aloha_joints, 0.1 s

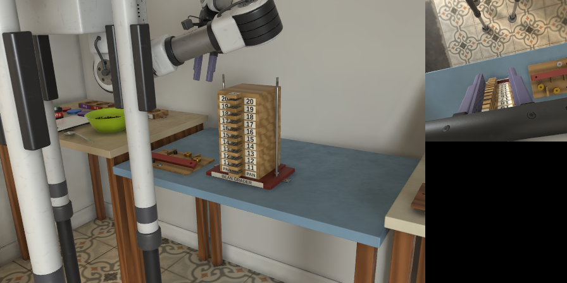R joints 85 105 -68 131 130 -105 57, 492 -80 357, -29 4 -96, 8 100 2, 35. Torso joints 670. Base. Camera -516 -720 535, 81 50 -30, 51 -86 -4
[1.483, 1.828, -1.182, 2.280, 2.277, -1.835, 1.000, 0.32, 0.670, 0.000, 0.000, 0.000]

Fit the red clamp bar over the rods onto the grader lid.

[1.482, 1.829, -1.183, 2.280, 2.277, -1.835, 1.000, 0.32, 0.670, 0.000, 0.038, -0.002]
